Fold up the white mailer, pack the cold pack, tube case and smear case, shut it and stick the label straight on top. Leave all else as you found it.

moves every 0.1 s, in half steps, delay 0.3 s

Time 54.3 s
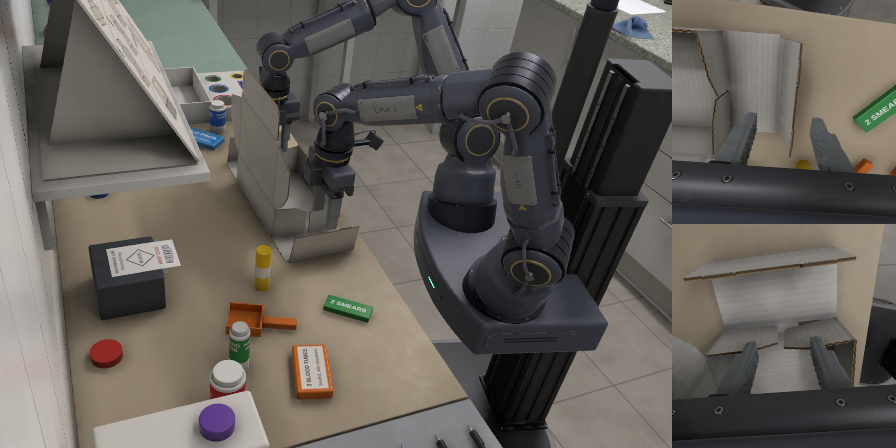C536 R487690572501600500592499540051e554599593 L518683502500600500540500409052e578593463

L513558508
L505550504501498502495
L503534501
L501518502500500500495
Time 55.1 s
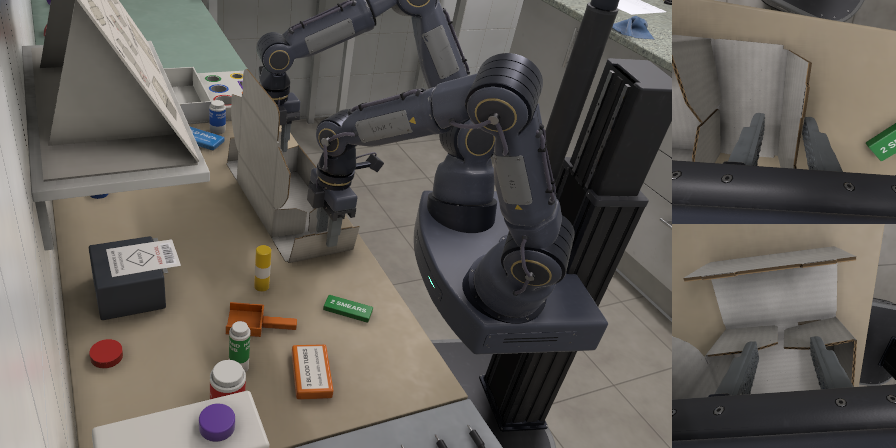C536 R487690572501600500592499540051e554599593 L520696503500600501542501409037e574595465

hold
L501498502500500500495
hold
L501500502500500500495
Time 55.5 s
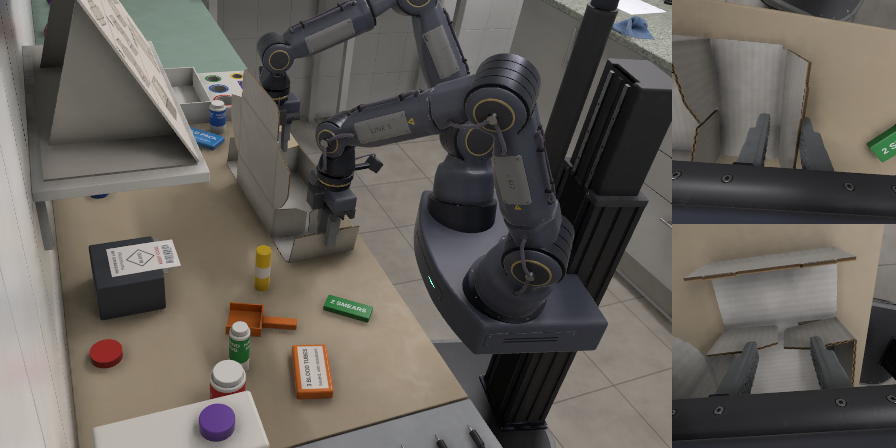C536 R487690572501600500592499540051e554599593 L520696503500600501542501409027e574595465

hold
L502500499500500500495
hold
L502498499500500500496
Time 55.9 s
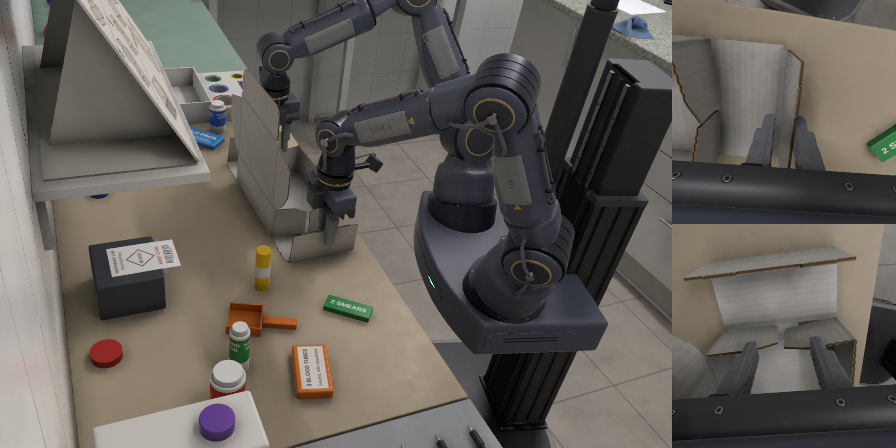C536 R487690572501600500592499540051e554599593 L520696503500600501542501409017e574595465

hold
L501500502501500502497
L501500502
L502498499500500500500
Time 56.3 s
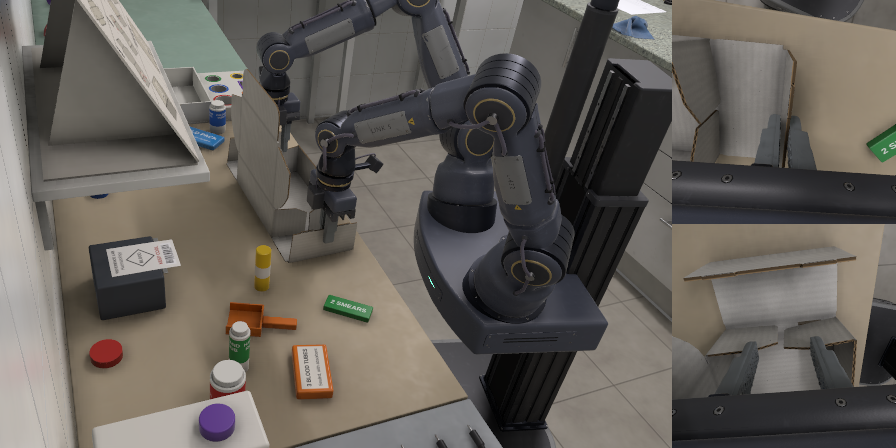C536 R487690572501600500592499540051e554599593 L520696503500600501542501409006e574595465

L501490502497500499500
L501478504496500498500
L497462509492500496500
R503516501 L493452519488500493500
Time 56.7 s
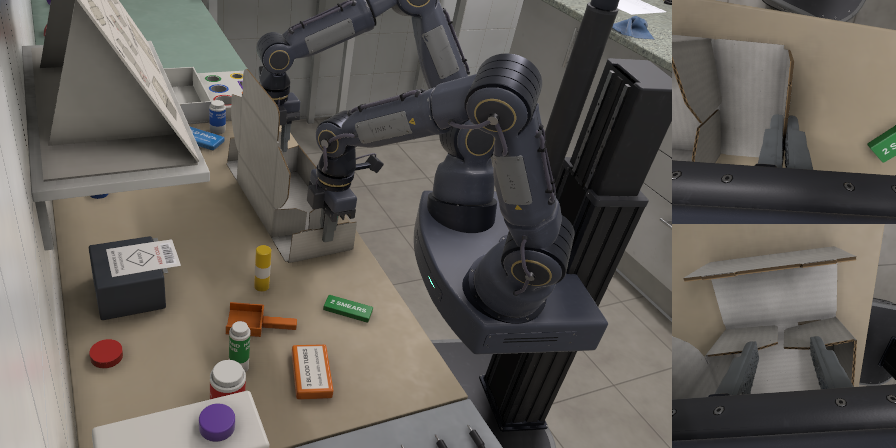C536 R487690572501600500592499540051e554599593 L520695503499600501542502409002e574595465

L488450529484500494500
L484450537483500492500
L479456548481500493500
L477462552480500492500
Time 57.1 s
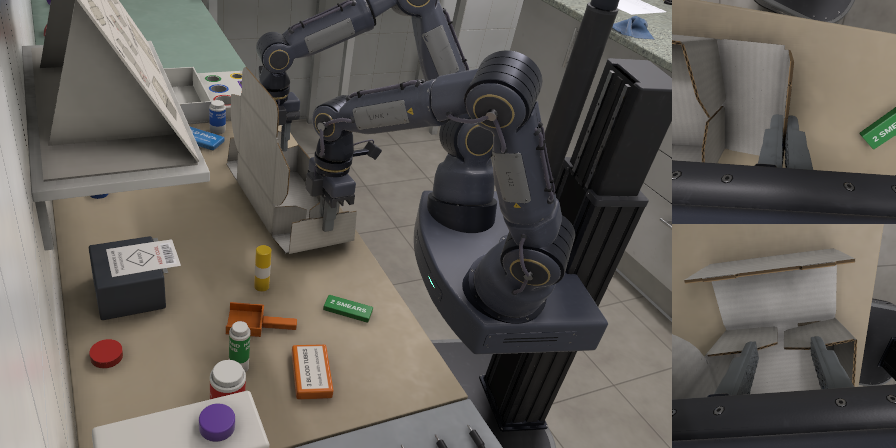C536 R487690573501600501592498540052e554599593 L519688505503600493542492410003e573595469

L475472555480500492500
L476480554481500493521
L484490537
L494496516497502499500
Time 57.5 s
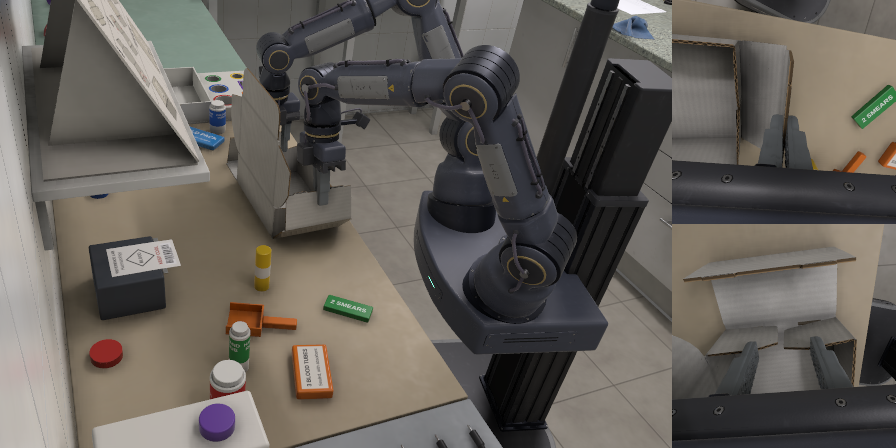C536 R487690573501600500592499540051e554599593 L515679514511597478541476412003e565599483

hold
hold
hold
L502496496505500504540
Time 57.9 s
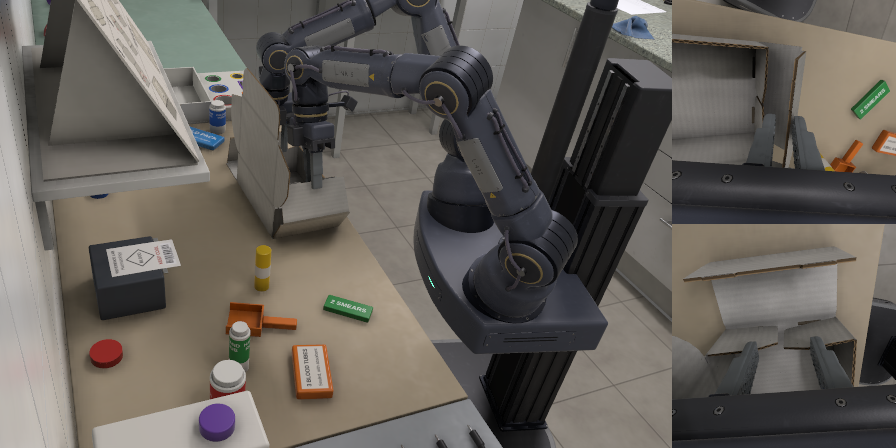C536 R487690572501600500592499540051e554599593 L512677520514595471540468414024e562602489

L508482476530500516540
L516466451556500530540
L522466428568500541540
L523480420569500543540
